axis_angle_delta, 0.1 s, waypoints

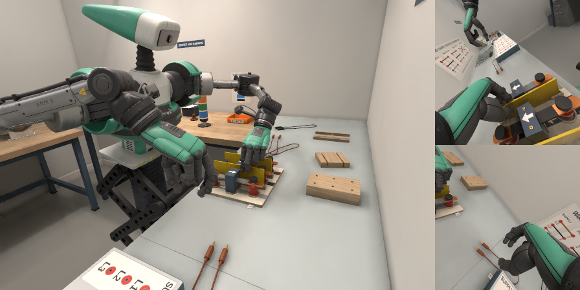R 460 -329 989, -1 -1 -100, 94 34 -1, 32, tips 15 23 124, 24 70 125, 6 70 125, -10 40 66, -22 39 60. L 445 -6 876, -10 -16 -98, -4 99 -15, 1, tips 15 -40 125, 23 -55 126, 6 -56 126, -10 -43 56, -22 -42 50. Base. Camera 701 -630 1216, -47 81 -36, 88 48 -6

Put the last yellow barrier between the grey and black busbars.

right position: 0.0 0.1 0.0; gripper: 3.3; thumb: 0.0 0.0 0.0; index: 0.0 0.0 -0.1; middle: 0.0 0.1 0.0; ring: 0.0 0.0 -0.1; little: 0.0 -0.1 -0.1
left position: -0.1 -0.1 -0.1; gripper: 0.1; thumb: 0.1 0.1 -0.1; index: 0.0 -0.1 -0.1; middle: 0.0 -0.1 -0.1; ring: 0.0 0.0 0.0; little: 0.1 0.1 0.1
base: 0.0 0.0 0.0
